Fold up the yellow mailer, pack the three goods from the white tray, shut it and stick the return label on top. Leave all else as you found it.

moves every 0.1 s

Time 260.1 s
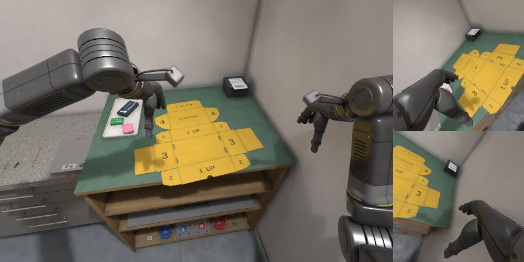C544 R583595348500600500513500599096t515488623i521606624m504606625r487607622l472604602e592610281 L475580348500600500487500401096t515512623i521394624m504394625r487393622l472396602e398558309 E507543

R500499499 L500499499
B499504506
B498513520
B495524539
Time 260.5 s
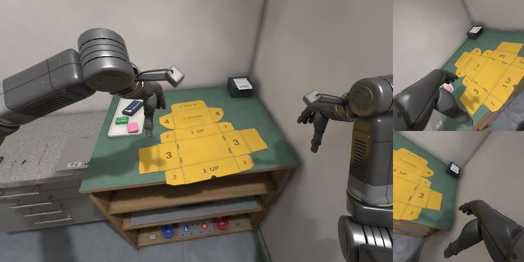C544 R582595348499600500513500599096t515488623i521606624m504606625r487607622l472604602e592610280 L474580348499600500487500401096t515512623i521394624m504394625r487393622l472396602e398558311 E507543

B493533553
B492537558
B493535554
B494526541
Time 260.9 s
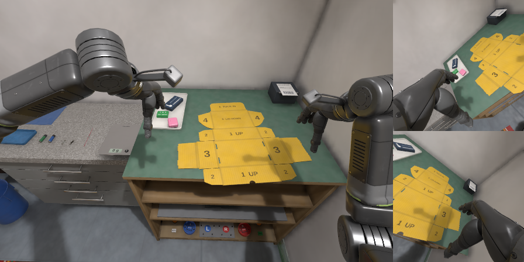C544 R583595347500600500513500599096t515488623i521606624m504606625r487607622l472604602e595610279 L474580347501600499487500401096t515512623i521394624m504394625r487393622l472396602e401558309 E507543

B497514521
hold
hold
hold
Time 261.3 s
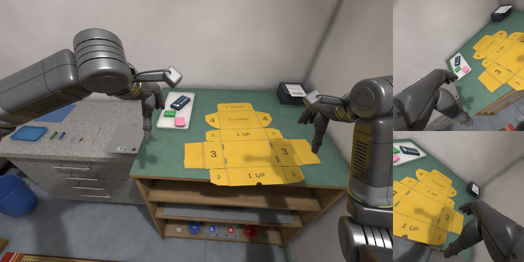C544 R582595347500600500513500599096t515488623i521606624m504606625r487607622l472604602e590610280 L473580346500600500487500401096t515512623i521394624m504394625r487393622l472396602e394557307 E507543

hold
hold
hold
hold
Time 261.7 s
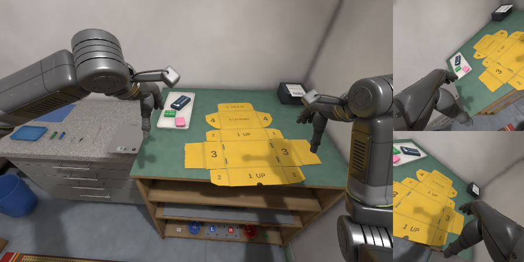C544 R581595347500600500513500599096t515488623i521606624m504606625r487607622l472604602e590610280 L473580346500600500487500401096t515512623i521394624m504394625r487393622l472396602e394558306 E507543

hold
R499503499 L498503499e508511506
R498510500e505509499 L498511500e512529510
R498519500e508517499 L498520500e516545512
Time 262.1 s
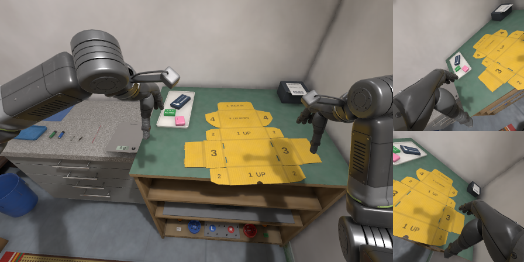C544 R581595347500600500513500599096t515488623i521606624m504606625r487607622l472604602e590610280 L473580346500600500487500401096t515512623i521394624m504394625r487393622l472396602e395561307 E507543

R498523499e509522500 L499524499e517549513
R499521499e508522502 L499522499e518547513
R499514498e508515502 L499515498e518538512
R499504498e507505501 Le517525509
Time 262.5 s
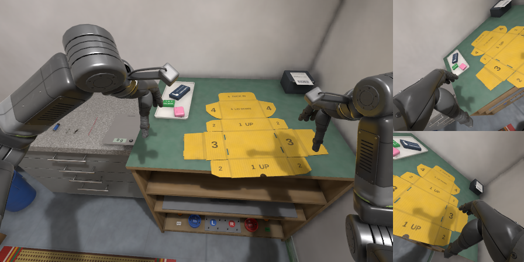C546 R580594343500600500513500599096t515488623i521606624m504606625r487607622l472604602e592608277 L472579343500600500487500401096t515512623i521394624m504394625r487393622l472396602e399570307 E507543

L498499498
hold
hold
hold
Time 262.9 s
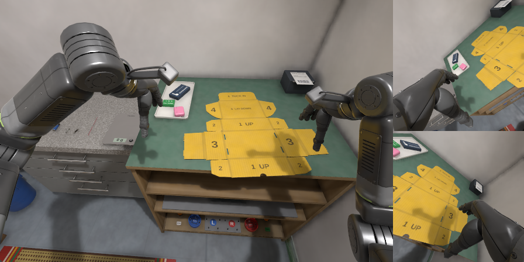C546 R581594343500600500513500599096t515488623i521606624m504606625r487607622l472604602e593608277 L472579343500600500487500401096t515512623i521394624m504394625r487393622l472396602e401572308 E507543

hold
E490503
E465509
E434516
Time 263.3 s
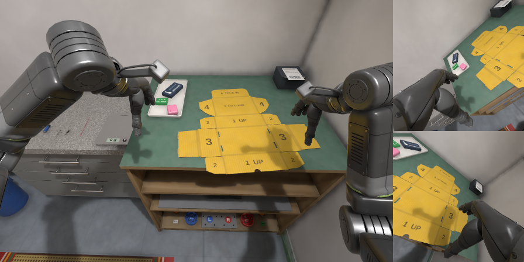C547 R573594349500600500506500600096t515488623i521606624m504606625r487607622l472604602e590608283 L465579341500600500494500400096t515512623i521394624m504394625r487393622l472396602e396572301 E503544

E411521
E408522
E429517
hold
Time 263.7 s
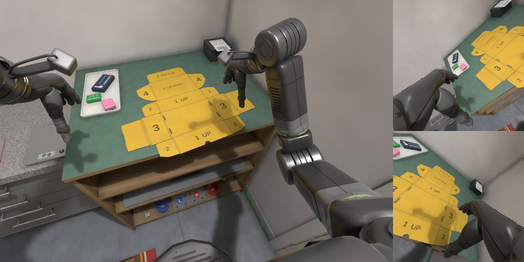C552 R529593367500600500471500596096t515488623i521606624m504606625r487607622l472604602e567607311 L430578322500600500529500404096t515512623i521394624m504394625r487393622l472396602e379571261 E483548

hold
hold
hold
hold
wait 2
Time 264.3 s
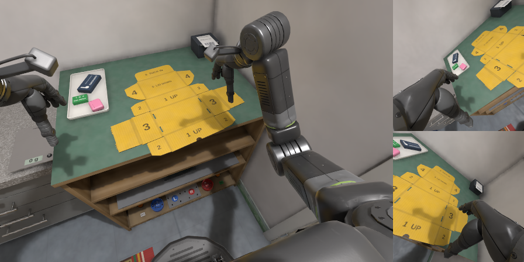C552 R524592368500600500468500595096t515488623i521606624m504606625r487607622l472604602e564607314 L427577319500600500532500405096t515512623i521394624m504394625r487393622l472396602e378570256 E481549

R500509521498495498500t500505501i500495501m500494500r500495500l500496502e514490505 L505514515498500499500e506496512
R501520543496490496500t500511501i500489501m500489500r500489500l500492504e516483511 L511527532495500499500e510491519
R504527557494488495500t500511501i500488501m500488500r500488500 L514535542494500499500e517496527
R503527557494488496500t500513500i500488500m500488500r500488500l500495502 L514535542495500499500e523505530
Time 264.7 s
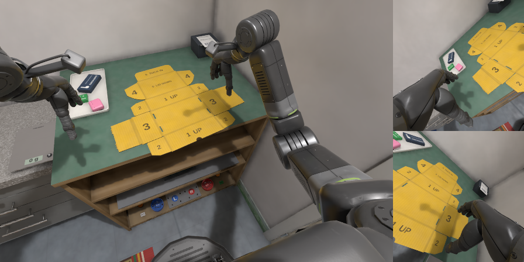C552 R524599382505600494458507590083t515498624i521595626m504596625r488597622l472598606e568601318 L430586330501600494532494406096t515512623i521394624m504394625r487393622l472396602e381568261 E481549

R503525555495488496500t500503500i500500499m500499500r500494500l501495503 L514536540495501499500e527511531
R502525553496488496500t500511500i500495500m500497500r500494500l501493503 L514535538495501499500
R502522546496490496500t500503500i500498500m500498500r500498500l500493503 L512529534496500499500
R501518539497491497500t500504500i500494500m500495500r500496500 L510524529497500500500
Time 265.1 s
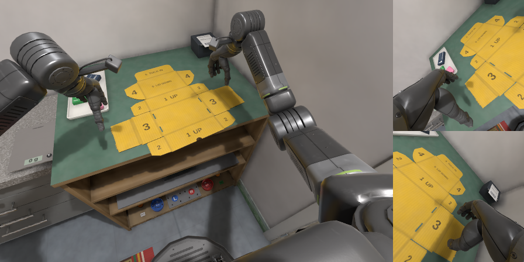C552 R526609403512598487445517582067t515508625i521589625m504591625r488588622l472590609e562590325 L436600345503599486532486406096t515512623i521394624m504394625r487393622l472396602e390572271 E481549

R501515533498492497500m500495500 L509522525497500500500
R501510521499495498500t500511500i500495500m500497500 L511526529496500499500
Rt499500500i500499500m500499500l500502499 L512530534496500499500
R500500499t500498500m500499500l501500500 L509523525
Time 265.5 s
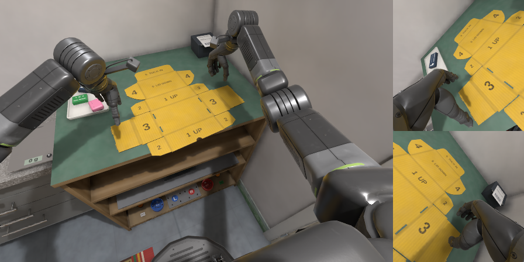C552 R527614413516598485440521577057t515513625i521584625m504587625r488586622l472588610e556580329 L440610358503598480531480407096t515512623i521394624m504394625r487393622l472396602e401575279 E481549

L505510510499500500500
L500500500
hold
hold
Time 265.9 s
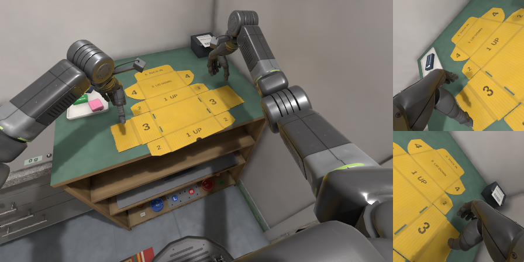C552 R526614413516598486440521577062t515508625i521585625m504586625r488586622l473588610e556580329 L441613361503598478531479407096t515512623i521394624m504394625r487393622l472396602e403575281 E481549

hold
hold
hold
L499499497
hold
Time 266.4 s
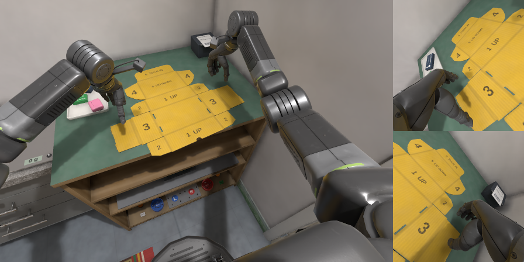C552 R526614413515598486440521577062t515508625i521585625m504586625r488586622l473588610e556580329 L441613360503598479531479407096t515512623i521394624m504394625r487393622l472396602e403575281 E481549

hold
hold
R500510497 L500511498
R501521498 L501522498
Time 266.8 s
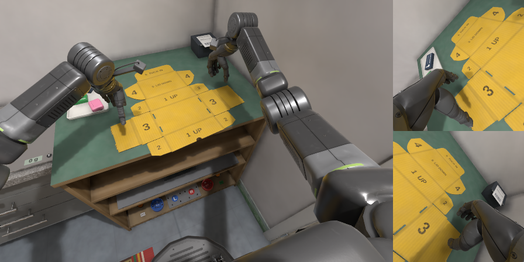C552 R526615413515598486440521577062t515508625i521585625m504586625r488586622l473588610e556581329 L441614361503598479531479407096t515512623i521394624m504394625r487393622l472396602e403576281 E481549

R502529498 L501529498
R502527498 L500527499
R501523496 L500524498e506508501
R500518495 L501519497
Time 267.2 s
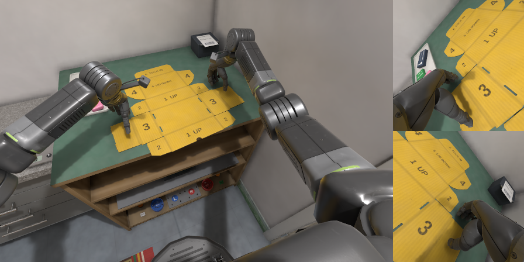C552 R527627413515598485440521577062t515508625i521585625m504586625r488586622l473588610e556585327 L442626360503598478531479407096t515512623i521394624m504394625r487393622l472396602e404581280 E481549

R501511495 L502511497501500500500
R501505494 L504506497
R503502492 L508502496
R505502489 L510501495
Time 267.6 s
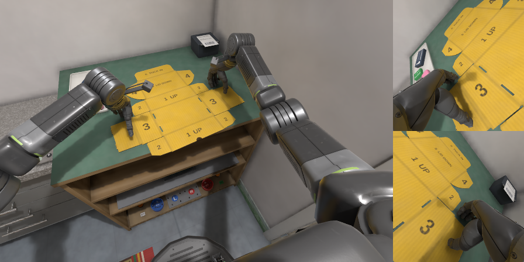C552 R528629412515598487439520577063t515508625i521586625m504586625r488586622l473588610e557588326 L444628360503598480531480407096t515512623i521394624m504393625r487393622l472396602e404582279 E481549

R508502485 L511501492499501500500
R511502480499501499500 L510501488499502500500
R514502476499503499500 L511501485500503499500
R516502473499503499500 L510501483500503499500
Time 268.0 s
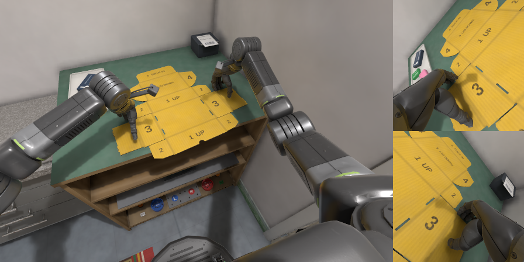C552 R531629406515598487441520578063t515508625i521587625m504586625r488586622l473588610e564595322 L448628356503598480529480407096t515512623i521394624m504392625r487393622l472396602e404583279 E481549

R518502470499504499500i500497501 L511501481499504500500m501502501
R518502468498504499500 L511501481499504500500
R518502469498504499500 L511501481499504499500
R517502471498503499500i501496500 L510501482499503499500i501501501
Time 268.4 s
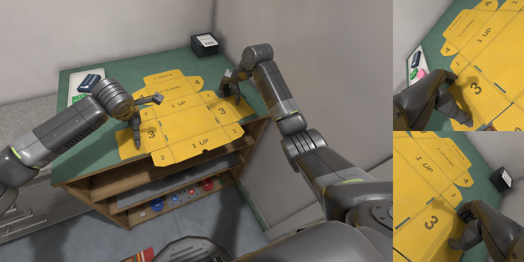C552 R539629394514598486445519581063t515508625i521587626m504586625r488586622l473588610e573603315 L453628349502598480524480405096t515512623i521393624m504393625r487393622l472396602e403585277 E481549

R514502475499503499500 L509501484499503500500
R512502479 L507501487499503500500m500503500
R507502486i500497500 L504501491
R503502493498501499500
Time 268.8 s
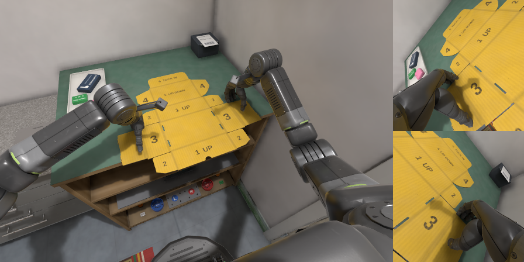C552 R543629387514598486447519583062t515508625i521585625m504586625r488586622l473588610e579606309 L456628345501598480521480404096t515512623i521395625m504394625r487393622l472396602e402586276 E481549

Li500499500
hold
hold
R498492499 L495491500
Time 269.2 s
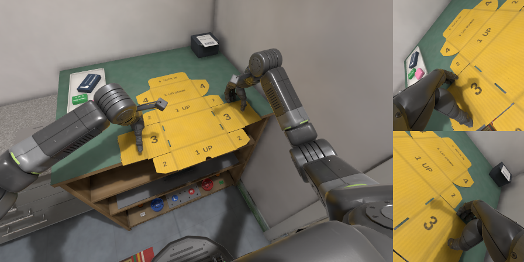C552 R543629387514598485448520583062t515508625i522585625m504586625r488586622l473588610e579606309 L456628345501598480521480404096t515512623i521395624m504395625r487393622l472396602e402586276 E481549

R494483500499501500500i499498500 L491481502499499498500e500487506
R483482493501502503500i499500500 L487476508498495493500m500499500
R473489483502504505500i500502500 L486480512498491487500
R466497475502506506500 L486485516497486480500
